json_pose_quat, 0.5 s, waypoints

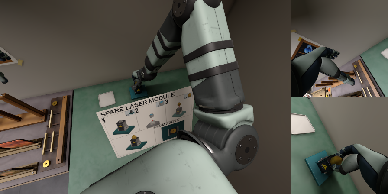R 505 -192 111, -1 1 -100, 100 8 -1, 22, tips 12 23 104, 21 57 106, 5 58 105, -8 35 48. L 525 212 426, 0 0 -100, -100 0 0, 81, tips 13 10 103, 18 -89 104, 3 -89 105, -11 -90 102. Base. Head -29 60. Camera 113 -33 685, 43 -24 -87, -48 -88 0
{"right": {"position": [0.505, -0.192, 0.111], "rotation": [0.007, -0.678, -0.735, 0.001], "gripper": 0.022, "thumb": [0.012, 0.023, 0.104], "index": [0.021, 0.057, 0.106], "middle": [0.005, 0.058, 0.105], "ring": [-0.008, 0.035, 0.048]}, "left": {"position": [0.525, 0.212, 0.426], "rotation": [0.000, 0.707, -0.707, -0.001], "gripper": 0.081, "thumb": [0.013, 0.010, 0.103], "index": [0.018, -0.089, 0.104], "middle": [0.003, -0.089, 0.105], "ring": [-0.011, -0.090, 0.102]}, "base": [0.000, 0.000, 0.000], "head": [-0.498, 1.051]}

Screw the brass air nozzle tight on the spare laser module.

{"right": {"position": [0.504, -0.191, 0.109], "rotation": [0.004, -0.948, -0.319, 0.006], "gripper": 0.008, "thumb": [0.015, 0.035, 0.100], "index": [0.018, 0.047, 0.103], "middle": [0.005, 0.051, 0.103], "ring": [-0.008, 0.036, 0.047]}, "left": {"position": [0.524, 0.213, 0.426]}}
